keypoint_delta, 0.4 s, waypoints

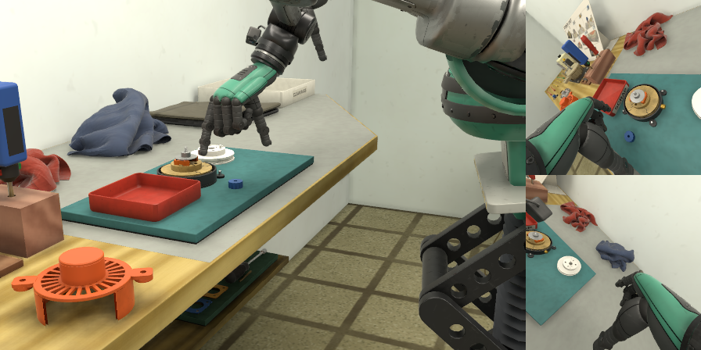R 63 132 1313, 0 100 0, -97 0 24, 72, tips 15 -12 123, 16 105 124, 6 44 74, -10 40 67, -22 39 60. L -50 248 1017, 1 100 -1, 87 0 49, 71, tips 15 12 123, 15 -106 124, 6 -43 76, -10 -40 66, -21 -40 59. Base. Camera 339, 0 28 96, 100 2 0

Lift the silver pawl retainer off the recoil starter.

R500500500495500501504500499t500500500i500500500m500500500r500501501l501500501 L493496503498501493502501506t500497501i500508502m500500499r500500500l500500500 B500500500
